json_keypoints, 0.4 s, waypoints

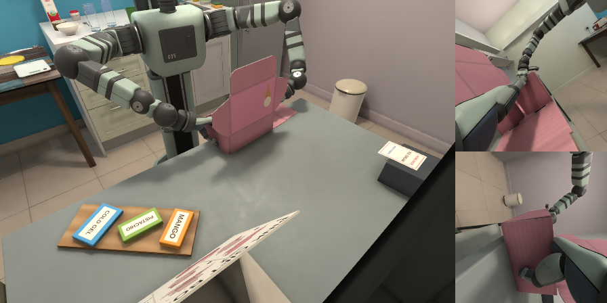R 534 -41 849, 44 36 -82, -33 92 23, 5, tips 13 28 104, 17 46 105, 3 47 104, -10 47 102. L 441 178 834, -11 -56 -82, -30 81 -51, 25, tips 48 -87 62, 21 -120 83, 4 -129 85, -17 -119 85. Base. Camera 1153 -325 1379, -68 35 -65, 47 88 -3
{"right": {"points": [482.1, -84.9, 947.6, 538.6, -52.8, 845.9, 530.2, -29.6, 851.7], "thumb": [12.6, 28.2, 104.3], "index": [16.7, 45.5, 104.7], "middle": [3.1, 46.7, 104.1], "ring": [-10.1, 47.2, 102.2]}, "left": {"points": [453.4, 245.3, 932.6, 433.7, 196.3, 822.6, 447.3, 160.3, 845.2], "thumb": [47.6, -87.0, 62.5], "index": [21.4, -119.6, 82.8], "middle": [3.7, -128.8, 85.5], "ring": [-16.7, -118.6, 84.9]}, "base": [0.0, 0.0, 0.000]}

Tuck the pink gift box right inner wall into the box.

{"right": {"points": [484.1, -83.9, 924.3, 540.3, -49.9, 823.4, 533.7, -31.6, 827.8], "thumb": [13.2, 45.4, 98.3], "index": [17.0, 40.0, 102.5], "middle": [3.3, 44.7, 103.3], "ring": [-10.5, 45.4, 101.5]}, "left": {"points": [456.4, 245.0, 922.8, 432.8, 197.7, 812.8, 447.1, 162.4, 833.6], "thumb": [47.2, -87.5, 62.6], "index": [23.4, -118.5, 82.3], "middle": [3.7, -128.5, 85.8], "ring": [-19.7, -113.7, 89.3]}, "base": [0.0, 0.1, 0.000]}
